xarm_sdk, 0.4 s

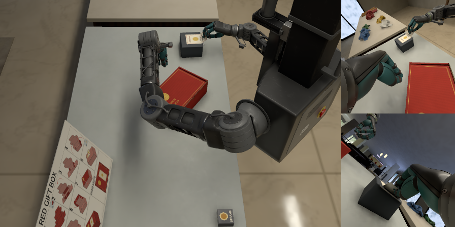R 679 -386 99, 69 39 -61, 41 47 78, 0, tips 15 40 123, 24 51 125, 6 52 124, -10 40 59. L 621 -29 178, -24 -5 -97, -63 76 12, 0, tips 14 -39 124, 21 -48 125, 4 -49 125, -13 -51 122. Base. Camera -315 910 1416, 44 -46 -77, -72 -70 1
right.set_servo_cartesian([678.8, -386.4, 98.6, 128.0, 9.3, 126.9])
right.set_gripper_position(0)
right.move_thumb(15.0, 40.1, 123.0)
right.move_index(23.7, 51.1, 125.2)
right.move_middle(6.3, 51.7, 123.5)
right.move_ring(-9.8, 40.5, 58.9)
left.set_servo_cartesian([621.1, -28.9, 177.5, 172.9, -12.2, -138.8])
left.set_gripper_position(0)
left.move_thumb(13.7, -39.0, 123.8)
left.move_index(21.3, -48.2, 124.9)
left.move_middle(4.0, -49.3, 124.7)
left.move_ring(-12.7, -51.1, 121.9)
base.move(0.0, 0.0, 0.0)

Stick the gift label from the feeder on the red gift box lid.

right.set_servo_cartesian([688.8, -375.6, 127.5, 138.5, 11.4, 128.8])
right.move_thumb(16.4, 49.6, 119.6)
right.move_index(21.9, 45.0, 122.2)
right.move_middle(5.3, 47.6, 121.9)
right.move_ring(-9.8, 41.5, 56.9)
left.set_servo_cartesian([621.1, -29.0, 177.8, 172.9, -12.2, -138.8])
left.move_thumb(14.1, -43.1, 122.5)
left.move_index(21.3, -50.2, 124.9)
left.move_middle(4.0, -49.2, 124.7)
left.move_ring(-12.7, -51.0, 121.1)
